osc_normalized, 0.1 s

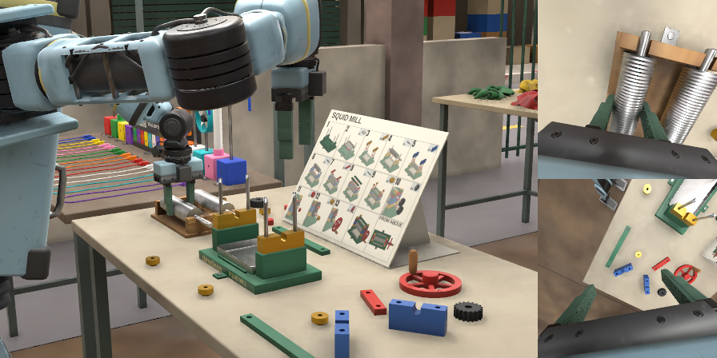R 399 -356 318, 0 0 -100, 72 70 0, 110. L 488 342 40, 0 1 -100, 100 0 0, 43. Base. Camera -226 -1389 544, 47 85 -23, 87 -49 -2

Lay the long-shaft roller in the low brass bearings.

[0.000, 0.000, 0.000, 0.000, 0.000, 0.000, -1.00, 0.000, -0.009, 0.062, 0.000, 0.000, 0.000, 0.39, 0.000, 0.000, 0.000]
